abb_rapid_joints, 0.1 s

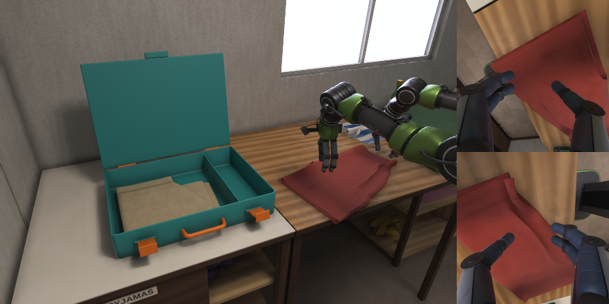R joints -26 9 84 -15 -64 -151, 520 -30 102, -14 0 -99, -99 0 14, 59, tips 0 -39 145, 12 37 147, -12 37 147. L joints 12 -5 105 20 -71 147, 470 270 132, -9 0 -100, 94 -34 -9, 59, tips 0 39 145, 12 -37 147, -12 -37 146. Torso joints 773. Base. Camera -254 827 620, 85 -27 -46, -31 -95 -1
T_ROB_R: MoveAbsJ [-25.6,9.4,83.9,-14.8,-64.4,-151.3], vmax, fine, tool0;
T_ROB_R: g_MoveTo 59.1;
T_ROB_R: Set_thumb [0.0,-39.0,145.4];
T_ROB_R: Set_index [11.5,37.2,146.6];
T_ROB_R: Set_middle [-11.5,37.3,146.5];
T_ROB_L: MoveAbsJ [12.0,-4.8,104.8,19.8,-70.9,147.3], vmax, fine, tool0;
T_ROB_L: g_MoveTo 59.1;
T_ROB_L: Set_thumb [0.0,38.9,145.5];
T_ROB_L: Set_index [11.5,-37.3,146.6];
T_ROB_L: Set_middle [-11.5,-37.1,146.4];
Set_torso [773.5];
Set_base [0.0,0.0,0.0];

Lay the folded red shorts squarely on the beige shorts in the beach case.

T_ROB_R: MoveAbsJ [-25.6,9.5,83.7,-14.9,-64.4,-151.3], vmax, fine, tool0;
T_ROB_R: g_MoveTo 59.0;
T_ROB_R: Set_thumb [0.0,-39.3,145.4];
T_ROB_R: Set_index [11.5,37.0,146.7];
T_ROB_R: Set_middle [-11.5,36.8,146.6];
T_ROB_L: MoveAbsJ [12.0,-4.7,104.6,19.9,-70.9,147.3], vmax, fine, tool0;
T_ROB_L: g_MoveTo 59.2;
T_ROB_L: Set_thumb [0.0,38.5,145.5];
T_ROB_L: Set_index [11.5,-36.9,146.7];
T_ROB_L: Set_middle [-11.5,-36.9,146.5];
Set_base [-8.4,52.7,-4.0];
